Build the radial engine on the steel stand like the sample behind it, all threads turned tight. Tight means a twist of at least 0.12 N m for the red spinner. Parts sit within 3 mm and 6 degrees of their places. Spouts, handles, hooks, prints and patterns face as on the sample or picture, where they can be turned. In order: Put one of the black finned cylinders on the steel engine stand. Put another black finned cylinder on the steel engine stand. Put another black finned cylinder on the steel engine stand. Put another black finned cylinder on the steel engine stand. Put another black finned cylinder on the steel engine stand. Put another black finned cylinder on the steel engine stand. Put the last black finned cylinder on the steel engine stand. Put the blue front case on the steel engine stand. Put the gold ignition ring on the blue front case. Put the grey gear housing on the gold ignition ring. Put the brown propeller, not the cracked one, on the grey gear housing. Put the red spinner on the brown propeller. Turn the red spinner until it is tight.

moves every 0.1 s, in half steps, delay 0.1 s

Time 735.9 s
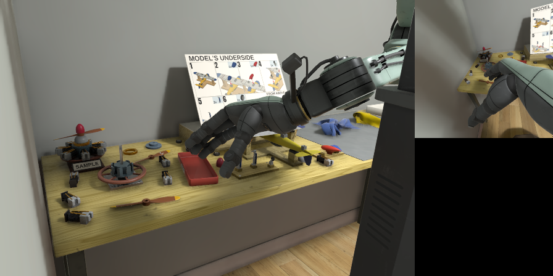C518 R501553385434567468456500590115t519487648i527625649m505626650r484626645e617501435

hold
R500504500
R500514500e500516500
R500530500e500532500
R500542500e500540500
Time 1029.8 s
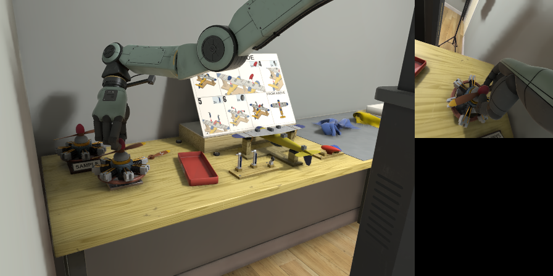C518 R440575451500600500500500400010t522534629i524576630m508552590r487548580e508508439

R499500502498544499500t501508497
R501498503497560501500t501508497i501493497m500500496r500500497
R501500503499568502500m500500496r500500497
R502500501499572502500t501508497i501493498m500500496r500500497
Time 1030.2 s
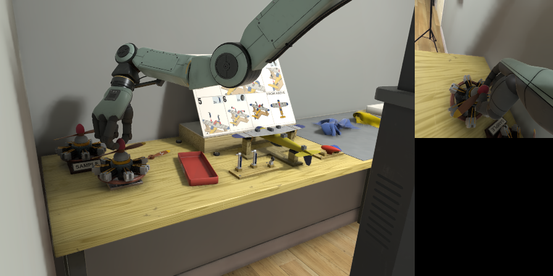C518 R440575452500600499464499407008t522536628i524575630m508552584r487548575e516516437

R502500501499576502500m500500496r500501497
R502500501499580502500m500500496r500501497
R502500501498582504500
R502500501499578502500i501493497m500501497r500501497
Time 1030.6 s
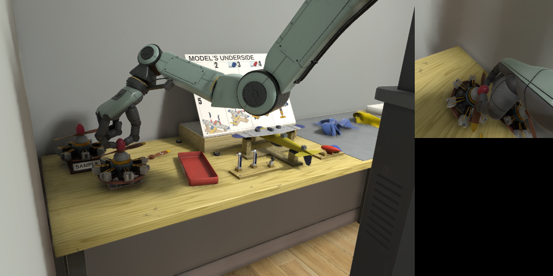C518 R440575452499600499423498436008t522536628i524575630m508552580r487549571e532530429

R502500501499574502500
R502502501499570502500
R503502499499568502500m500502499r500502498
R501502498500566500500
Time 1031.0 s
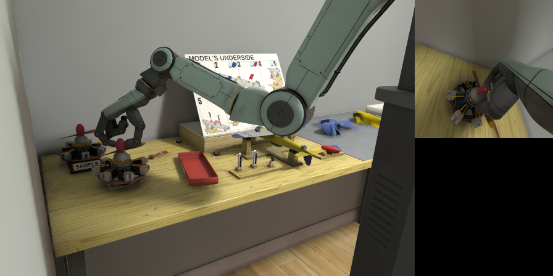C518 R441575453496600498400496495009t522536628i524575630m508553577r487550568e544539419

R501502498500564500500
R501502498500562500500
R501500498500562500500
R501500498502562501500
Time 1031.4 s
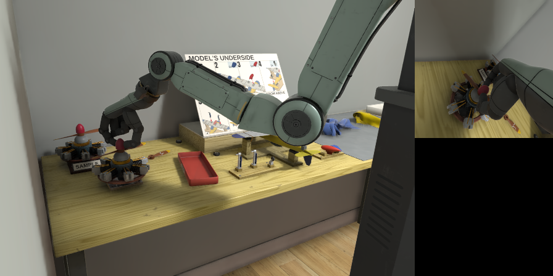C518 R441575453495600499410496543009t521536628i524575630m508554576r487552567e549542412

R501502498501562498500
R501502498501562498500
R501502498501564498500
R499502497500566500500
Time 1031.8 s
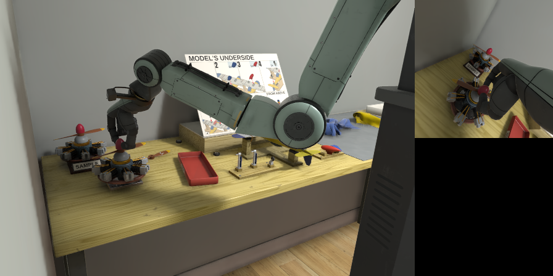C518 R442575452494600501440496580009t522536628i524575630m508554576r487552567e547542408

R499502497498570499500
R499502497499572497500
R498502499499578497500
R498500499499582497500
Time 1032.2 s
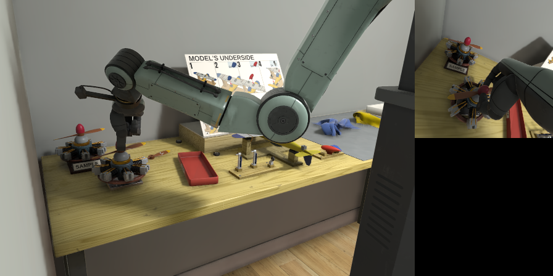C518 R442575452494600503490497599009t521536628i524575630m508554576r487552567e537538406

R498500499499576497500
R498500499497564496500
R498500499497544496500
R499500502499518497500
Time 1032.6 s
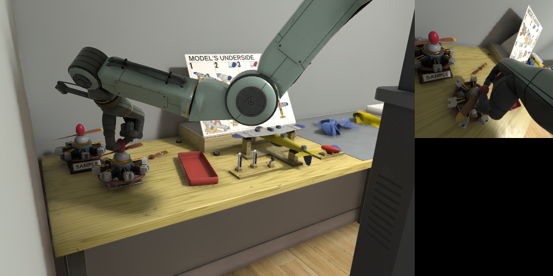C518 R442575451495600504542498591009t521536628i524575630m508554576r487552567e522530407

R499500502
hold
R499500502499500497500
Rt502504499i501497499
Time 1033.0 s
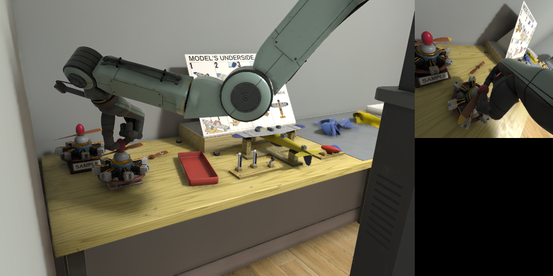C518 R442575451496600504545498589009t521536628i524575630m508554576r487552567e519528407

Rt500500499i500499500
Rt500499500i500501500
R499502502500500500500
R499502502499500497500t500499500i500501500
R499500502496500496500t501499500i500501500
R499500502494500495500t501498500i500502500
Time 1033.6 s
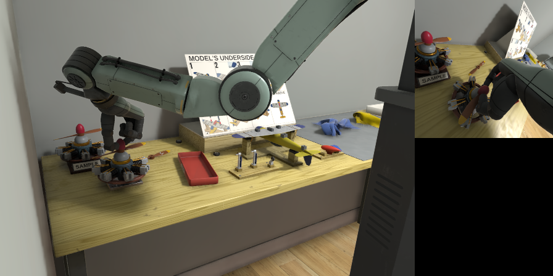C518 R442575451496600504546498589012t521534629i524576630m508554576r487552567e518527407

R499502502495500493500t501498500
R499502502496486494500
R499500502498466499500
R502500501499446502500
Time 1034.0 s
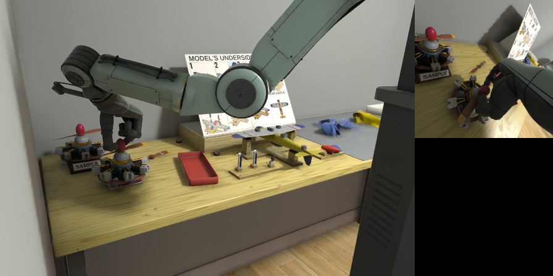C518 R441575452501600500538500592015t521532629i524578630m508554576r487552567e517526408

R504498502499428502500
R501498503499420502500
R498500504498420504500t500501500i500501500m500499504r500498504
R498502504498422504500
